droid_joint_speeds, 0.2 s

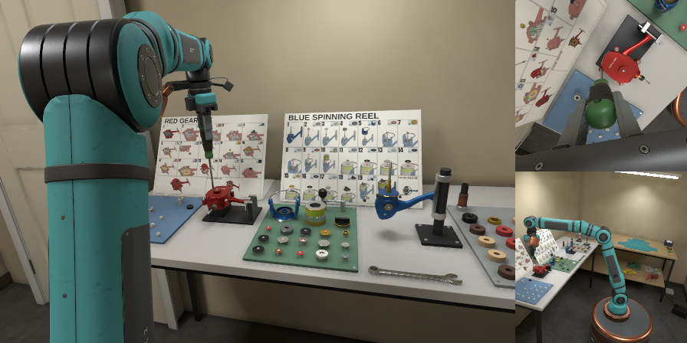R joints -17 17 74 0 89 -122, 799 223 238, 0 0 -100, -65 -76 0, 31. Base. Camera -18 -216 430, 89 31 -33, 31 -95 -7

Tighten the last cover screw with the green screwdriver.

[0.00, -0.02, 0.05, 0.01, -0.05, -0.26, 1.00, 0.000, 0.000, 0.00]
